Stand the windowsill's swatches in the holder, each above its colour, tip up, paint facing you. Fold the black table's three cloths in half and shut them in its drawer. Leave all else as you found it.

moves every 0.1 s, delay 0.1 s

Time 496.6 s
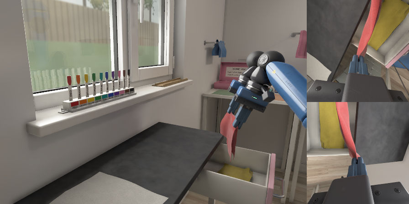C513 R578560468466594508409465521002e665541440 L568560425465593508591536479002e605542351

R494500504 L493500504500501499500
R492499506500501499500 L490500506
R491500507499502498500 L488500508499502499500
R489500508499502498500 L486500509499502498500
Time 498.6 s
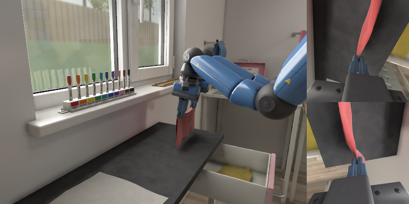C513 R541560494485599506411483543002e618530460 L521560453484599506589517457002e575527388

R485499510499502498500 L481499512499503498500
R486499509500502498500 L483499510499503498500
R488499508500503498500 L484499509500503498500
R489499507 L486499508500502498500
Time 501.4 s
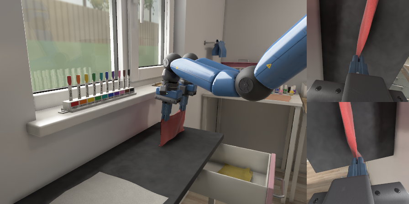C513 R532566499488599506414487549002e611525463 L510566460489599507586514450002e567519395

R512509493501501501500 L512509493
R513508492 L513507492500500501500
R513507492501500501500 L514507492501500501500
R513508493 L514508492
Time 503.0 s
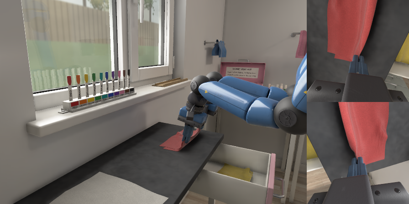C513 R553585488481598511415478549002e637539451 L530585449481598512584522451002e586535376

R509510495 L509510494500500502500
R508508495500500501500 L508508496501500501500
R506506496 L506507497
R504504498 L503504498500500501500
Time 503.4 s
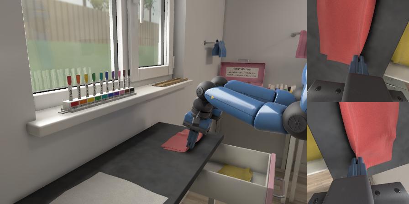C513 R556589486480597511416477548002e642540449 L534589447480597512584523451002e589537373

R502502499
L501500499500500500500
hold
hold
hold
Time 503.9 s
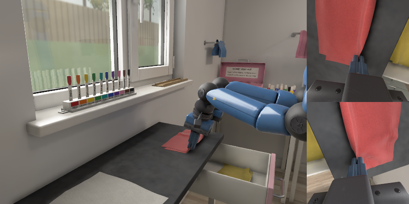C513 R557590486480597511416477548002e642540449 L534590446479597512584524451002e590537372

R500500500501500500533 L500500500500500500533
hold
hold
hold
hold
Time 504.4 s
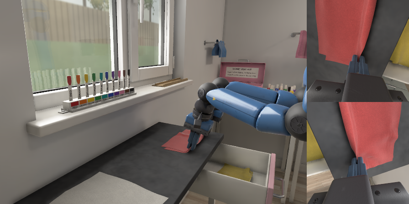C513 R557590486480597512416476548009e642540448 L534590446479597512584524451019e590537372

hold
hold
hold
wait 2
R500492500 L500492500
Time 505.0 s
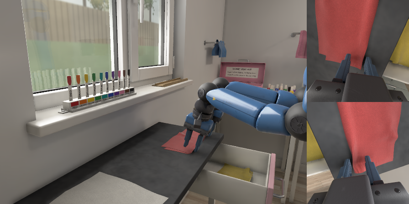C513 R557590486480597512416476548035e642540448 L534590446479597512584524451035e590537372

R501483499499500499500 L501483499499500499500
R504476497498501498500 L504475497499499498500
R510473493498501497500 L509472493498499497500
R522478484498500496500 L522479484497500496500
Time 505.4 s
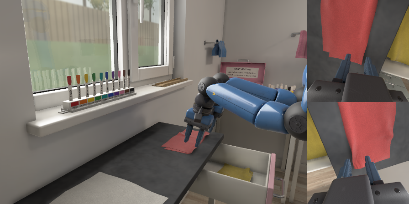C513 R558582485482598510416479549035e642540449 L535581445481598511585522452035e589537373

R533487474497500495500 L534488475497500495500
R540494469497500494500 L541494470497500494500
R543499468497500494500 L543499468497500494500
R542508470496500495500 L542508470497500495500
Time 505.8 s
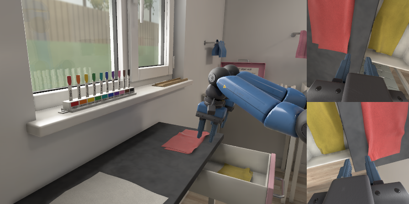C513 R573576473489599507414487550035e653541444 L550576434489599507586513451035e597540362

R541517472496500495500 L541517472497500495500
R539521474497500494500 L539522474496500494500
R536523476497500495500 L536523476497500494500
R529526481498500496500 L528525481498500496500
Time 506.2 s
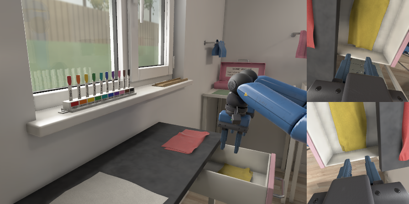C513 R591584461497600502414496550035e670541439 L568584422497600502587504450035e605542349

R520528486 L520528486498500498500
R511529492499500499500 L512529492
R506528497 L505528497500500499500
R503521499 L502522499
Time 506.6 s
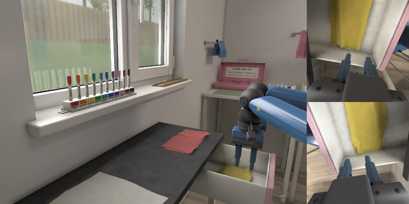C513 R599596456500600500414500550035e677540438 L576596417499600500587500450035e607541343

R501514499 L502514499
L501506499
R501501500
R500500500
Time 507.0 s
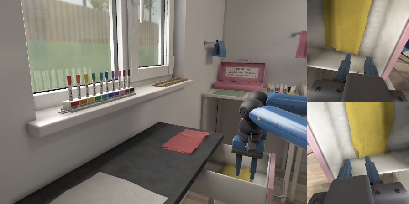C513 R599602456500600500414500550035e677540437 L576602416500600500587500450035e607541343

L500500501
L500501501
R500505500 L500505501
R500511500 L500511500
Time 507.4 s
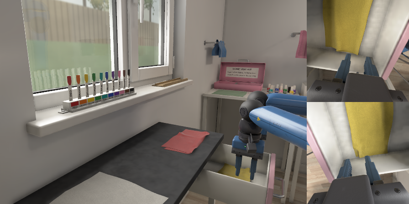C513 R599602456500600500414500550035e677540437 L576602417500600500587500450035e607541343

R500517500 L500517500
R499522501 L500522500
R499526501500499500500 L500526500
R499526500 L500526500
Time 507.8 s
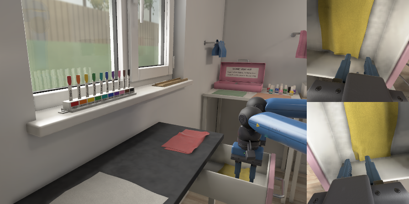C513 R599611456500600500413500550035e675540438 L576611417500600500587500450035e607542344

R500524500 L500524501
R500520500 L500520501
R500514500 L500514500
R500509500 L500509500
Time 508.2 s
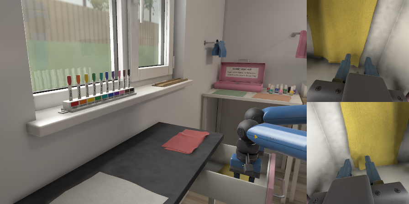C513 R599621456500600500413500550035e673540438 L576621417500600500587500450035e606542346

R500504500 L500504500
R500501500 L500501500
hold
hold
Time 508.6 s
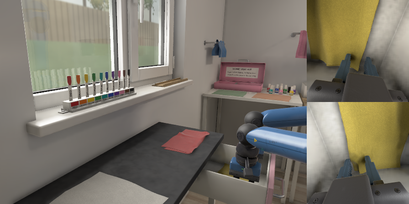C513 R599622456500600500413500550035e673540438 L576622417500600500587500450035e606542346

hold
R500500500500500499500 L500500500
R500501500 L500501500
hold
R500501500 L500501500
R500501500 L500501500
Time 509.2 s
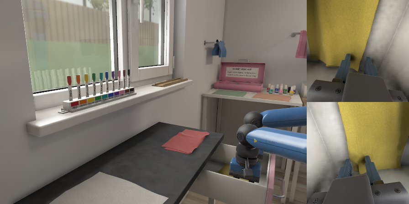C513 R599623456501600500413501550035e672541439 L576623417500600500587500450035e606542346

R500501500 L500501500
R500501500 L500502500
R500501500 L500502500
L500502500
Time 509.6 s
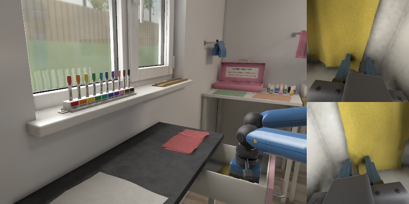C513 R599624456501600500413501550035e672541439 L576624417500600500587500450035e606542347

R500501500 L500502500
L500502500
R500501499500500500490 L500501500500500500493
R500501499500500500490 L500501500
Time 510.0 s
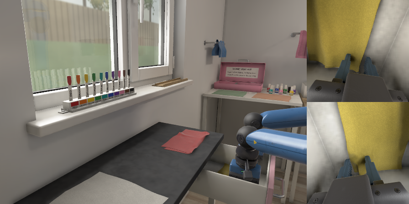C513 R599624456501600500413501550035e672541439 L576625417500600500587500450035e606542347

R500501500500500500490
hold
hold
R501501500
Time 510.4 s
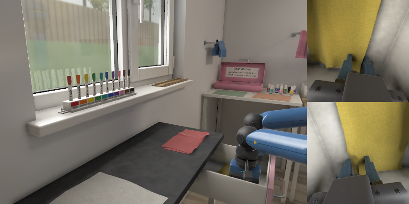C513 R599624456501600500413501550025e672541439 L576625417500600500587500450028e606542347

R501501500500500500495 L500502499500500500493
R500501501 L500502500
R498501501500500500492 L499502500500500499490
R497501501 L498502500500500499490
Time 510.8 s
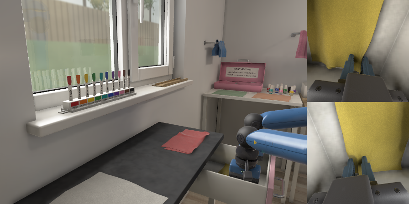C513 R598625456500600500413500550014e672541439 L576625417499600500587501450015e606542347

R498502501500500500494 L498502501500500500494
R497502502500500500494 L497503501500500500494
R497501502 L497502501500500500494
R496501503500500500495 L496502502
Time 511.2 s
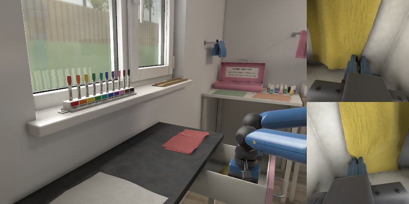C513 R598625457500600500413500550004e671541439 L575625418500600501587501450007e605542348

R495501503 L495502502
L496502501
hold
hold
